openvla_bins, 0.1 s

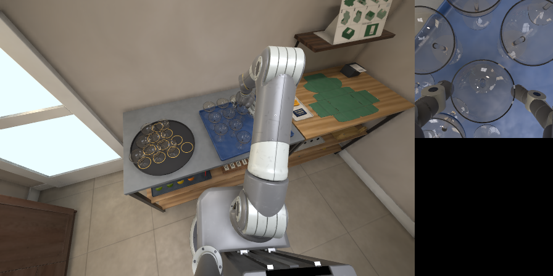R 244 -198 1022, 13 34 93, 85 44 -28, 84, tips 0 -57 176, 30 110 169, 0 51 178, -30 114 166. Camera 859, 0 -55 -84

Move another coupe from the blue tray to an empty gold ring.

128 128 128 128 128 128 117 128 128 128 128 127 129 128 128 128 128 126 129
